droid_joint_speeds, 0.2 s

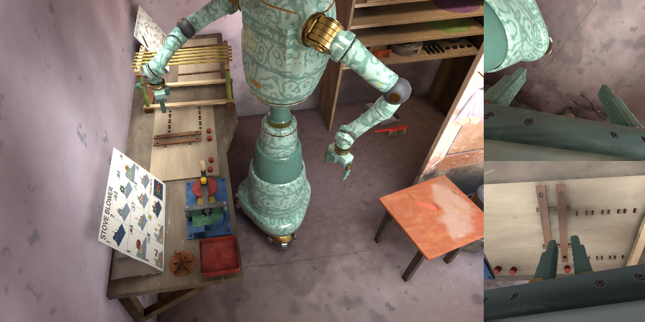R joints 44 44 -58 84 89 -99 -96, 459 -307 992, 1 0 -100, -35 -94 0, 21. L joints -44 54 -38 99 6 -34 70, -22 360 797, 6 -4 -100, 8 100 -4, 110. Torso joints 536. Base. Camera 926 984 2020, -39 -56 -73, -79 61 -4

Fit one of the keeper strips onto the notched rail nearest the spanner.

[-0.17, -0.39, -0.02, -0.74, -0.43, 0.52, -0.05, 0.81, 0.00, 0.00, 0.00, 0.00, 0.00, 0.00, 0.00, 0.00, 0.000, 0.000, 0.000, 0.00]
